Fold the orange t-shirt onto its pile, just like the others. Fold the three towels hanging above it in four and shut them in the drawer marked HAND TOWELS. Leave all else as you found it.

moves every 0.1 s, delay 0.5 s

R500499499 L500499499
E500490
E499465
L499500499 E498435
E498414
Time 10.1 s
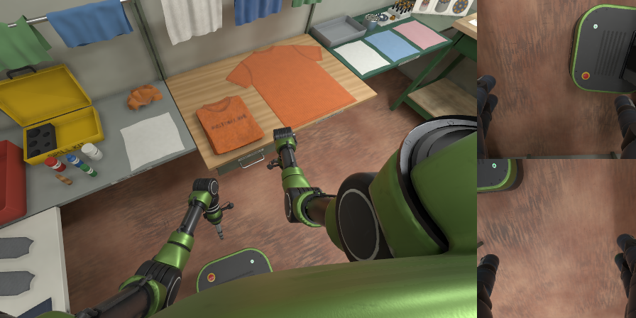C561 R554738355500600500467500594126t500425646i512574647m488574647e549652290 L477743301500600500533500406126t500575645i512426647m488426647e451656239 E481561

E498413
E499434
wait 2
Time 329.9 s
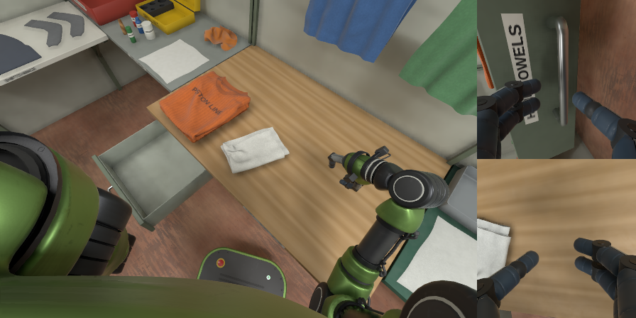C561 R579647316502593536566526429039t500472645i512527646m488528647e560658228 L366715315560538570461591484035t500527646i512475647m488475646e419652261 E515560

L507463513500506516500
L509462516500506516500
L510462517500507516500
L513461519500507515500
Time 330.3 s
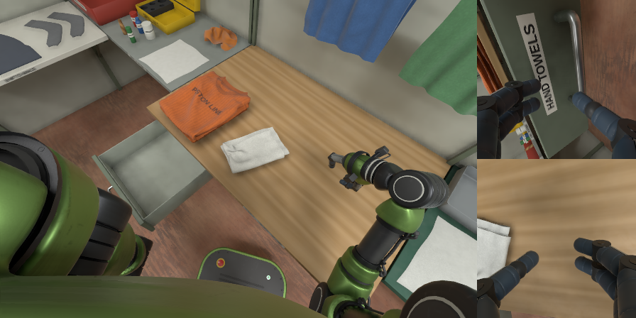C561 R578647316502593536566526429039t500472645i512527646m488528647e560658228 L365707315553549569445582484035t500527646i512475647m488475646e430656259 E515560

L516462520500508515500
L521464522499508515500
L526467524499509514500
L532471525499510513500
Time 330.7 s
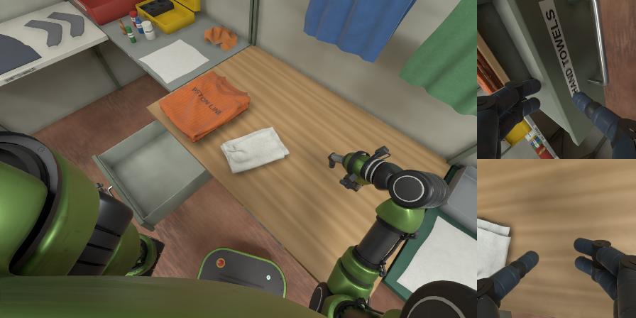C561 R578647316502593536566526429039t500472645i512527646m488528647e560658228 L367693319544561565426566488035t500527646i512475647m488475646e437657259 E515560

L535475526499511511500
L538478526500512510500
L539481526500512509500
L540482526500512508500
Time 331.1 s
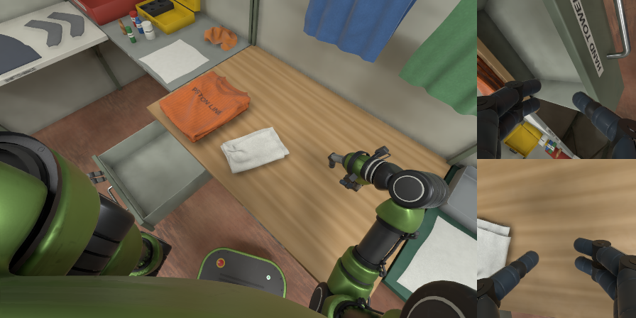C561 R578647316502593536566526429039t500472645i512527646m488528647e560658228 L371681326538569562415553494035t500527646i512475647m488475646e441658259 E515560

L541483526500512508500
L541485525500512507500
L542486525500512507500
L542488524500512507500
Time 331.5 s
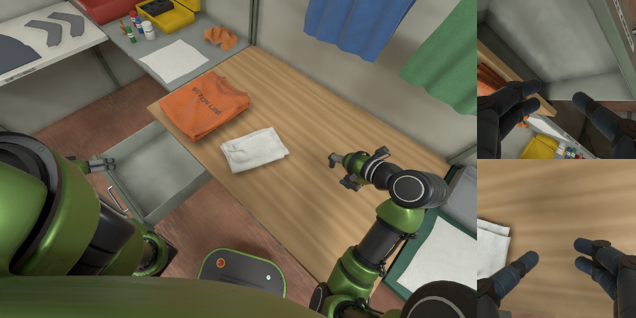C561 R578647316502593536566526429039t500472645i512527646m488528647e560658228 L384670336534576555407537506035t500527646i512475647m488475646e445658259 E515560

L543488524500512507500
L544490523500512506500
L546491522500512506500
L547493519500512507500
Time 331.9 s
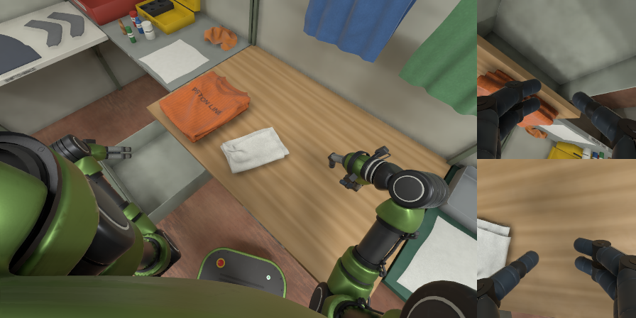C561 R578647316502593536566526429039t500472645i512527646m488528647e560658228 L397665344533580550406528518035t500527646i512475647m488475646e447658259 E515560

L548494515500511507500
L549494510500511507500
L550495507500511506500
L550495504500511506500
